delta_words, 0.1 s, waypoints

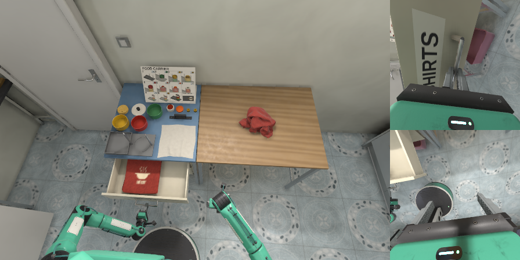R 77 1269 152, 0 100 0, 100 0 -7, 110. L -423 1585 199, 5 49 87, -3 87 -49, 10. Base. Camera 1625, -4 89 45, 100 5 0

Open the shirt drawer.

R right 1 near 1 tipaway 0 L right 2 down 1 near 12 tipaway 0 close 9 B499499500
